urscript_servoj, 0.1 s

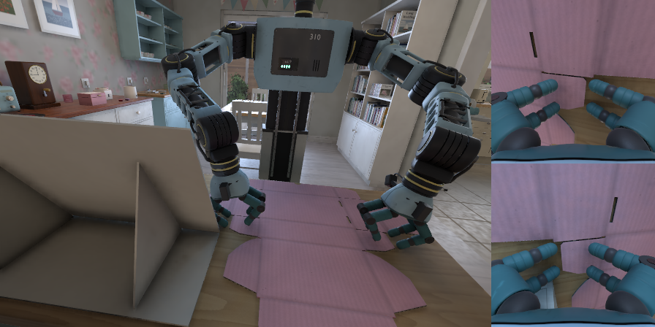R joints 62 32 -84 68 83 -65 -54, 539 -157 1, 1 23 -97, 5 97 23, 37, tips 19 -27 111, 19 26 111, -19 26 111, -19 -26 111. L joints 63 28 -83 58 86 -67 -65, 557 158 1, -1 -24 -97, 5 97 -24, 37, tips 19 27 111, 19 -26 111, -19 -26 111, -19 27 111. Torso joints 757. Base. Camera 958 -128 323, -92 -4 -38, -7 100 5
servoj([1.0885, 0.5665, -1.4689, 1.1838, 1.4460, -1.1292, -0.9495]) # right
rq_move(171) # right
set_thumb([0.019, -0.027, 0.111]) # right
set_index([0.019, 0.026, 0.111]) # right
set_middle([-0.019, 0.026, 0.111]) # right
set_ring([-0.019, -0.026, 0.111]) # right
servoj([1.1047, 0.4859, -1.4510, 1.0207, 1.4954, -1.1625, -1.1413]) # left
rq_move(171) # left
set_thumb([0.019, 0.027, 0.111]) # left
set_index([0.019, -0.026, 0.111]) # left
set_middle([-0.019, -0.026, 0.111]) # left
set_ring([-0.019, 0.027, 0.111]) # left
set_torso([0.757])
set_base([0.000, 0.000, 0.0000])

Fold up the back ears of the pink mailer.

servoj([1.0867, 0.5428, -1.4673, 1.1661, 1.4459, -1.1262, -0.9456]) # right
rq_move(169) # right
set_thumb([0.019, -0.028, 0.112]) # right
set_index([0.019, 0.027, 0.111]) # right
set_middle([-0.019, 0.027, 0.111]) # right
set_ring([-0.019, -0.028, 0.112]) # right
servoj([1.1020, 0.4684, -1.4504, 1.0131, 1.4935, -1.1586, -1.1331]) # left
rq_move(169) # left
set_thumb([0.019, 0.027, 0.112]) # left
set_ring([-0.019, 0.028, 0.112]) # left
set_base([0.000, 0.000, -0.0001])
